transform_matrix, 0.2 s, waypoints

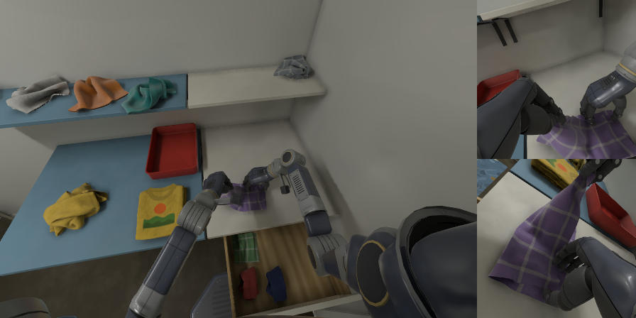R 477 -160 775, 1 1 -100, 25 97 1, 43, tips 15 18 124, 21 76 125, 4 76 125, -13 76 122, -27 79 109. L 441 -43 900, 21 -44 -87, -97 0 -24, 0, tips 11 -52 121, 20 -41 122, 3 -54 129, -13 -47 122, -28 -49 110. Base. Head -10 52. Camera 111 -18 1492, 60 -10 -79, -17 -98 0
right matrix: -0.969 0.246 0.007 0.477 0.246 0.969 0.009 -0.160 -0.005 0.010 -1.000 0.775; gripper: 0.043; thumb: 0.015 0.018 0.124; index: 0.021 0.076 0.125; middle: 0.004 0.076 0.125; ring: -0.013 0.076 0.122; little: -0.027 0.079 0.109
left matrix: -0.108 -0.971 0.213 0.441 -0.899 0.004 -0.439 -0.043 0.425 -0.238 -0.873 0.900; gripper: 0.000; thumb: 0.011 -0.052 0.121; index: 0.020 -0.041 0.122; middle: 0.003 -0.054 0.129; ring: -0.013 -0.047 0.122; little: -0.028 -0.049 0.110
base: 0.000 0.000 0.000
head: -0.174 0.906

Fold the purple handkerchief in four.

right matrix: -0.969 0.246 0.006 0.477 0.246 0.969 0.004 -0.160 -0.004 0.005 -1.000 0.772; gripper: 0.044; thumb: 0.015 0.018 0.125; index: 0.020 0.077 0.125; ring: -0.013 0.076 0.121
left matrix: -0.099 -0.980 0.172 0.446 -0.901 0.015 -0.433 -0.036 0.422 -0.198 -0.885 0.898; thumb: 0.020 -0.082 0.101; index: 0.018 -0.027 0.114; middle: 0.005 -0.035 0.118; ring: -0.013 -0.048 0.122
